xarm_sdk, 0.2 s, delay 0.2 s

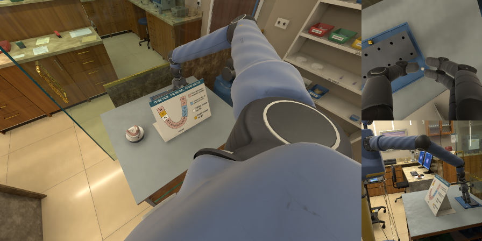R 768 -733 928, 7 -29 -95, -68 -71 17, 11, tips 0 -17 158, 15 16 160, -15 16 160. Base. Head -45 52. Camera 110 -64 1724, 43 -43 -79, -71 -71 0
arm.set_servo_cartesian([767.8, -732.8, 927.6, 170.0, -14.6, -41.1])
arm.set_gripper_position(61)
arm.move_thumb(0.0, -17.1, 158.3)
arm.move_index(15.2, 16.4, 159.8)
arm.move_middle(-15.2, 16.2, 159.8)
base.move(0.0, 0.0, 0.0)
head.move(-45.1, 51.9)

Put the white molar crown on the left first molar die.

arm.set_servo_cartesian([766.3, -736.1, 920.7, 170.0, -15.0, -41.1])
arm.set_gripper_position(59)
arm.move_thumb(0.0, -16.7, 158.7)
arm.move_index(15.2, 15.8, 159.4)
arm.move_middle(-15.2, 15.6, 159.4)
